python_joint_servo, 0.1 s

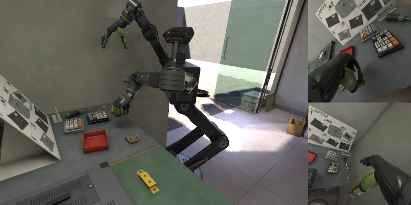R joints 146 -8 -96 55 -69 94 -117, 425 113 400, 0 0 -100, 100 0 0, 96, tips 15 -12 123, 21 106 124, 4 106 125, -13 107 122, -28 104 102. L joints 123 61 -122 137 64 -88 108, 393 271 55, -1 0 -100, -84 -54 1, 4, tips 18 -32 106, 18 -59 108, 6 -43 72, -10 -41 64, -22 -39 58. Torso joints 310. Base. Camera 331 1082 456, -13 -92 -37, -99 12 4
right.servo_j([2.550, -0.141, -1.679, 0.961, -1.212, 1.635, -2.045])
right.gripper.move(0.096)
right.move_thumb(0.015, -0.012, 0.123)
right.move_index(0.021, 0.106, 0.124)
right.move_middle(0.004, 0.106, 0.125)
right.move_ring(-0.013, 0.107, 0.122)
right.move_little(-0.028, 0.104, 0.102)
left.servo_j([2.152, 1.072, -2.124, 2.399, 1.114, -1.541, 1.881])
left.gripper.move(0.004)
left.move_thumb(0.018, -0.032, 0.106)
left.move_index(0.018, -0.059, 0.108)
left.move_middle(0.006, -0.043, 0.072)
left.move_ring(-0.010, -0.041, 0.064)
left.move_little(-0.022, -0.039, 0.058)
torso.move(0.310)
base.move(0.000, 0.000, 0.000)

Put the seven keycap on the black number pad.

right.servo_j([2.550, -0.140, -1.679, 0.963, -1.212, 1.635, -2.045])
left.servo_j([2.182, 1.101, -2.137, 2.368, 1.105, -1.431, 1.694])
left.gripper.move(0.003)
left.move_thumb(0.018, -0.032, 0.105)
left.move_index(0.018, -0.057, 0.107)
left.move_little(-0.021, -0.039, 0.058)
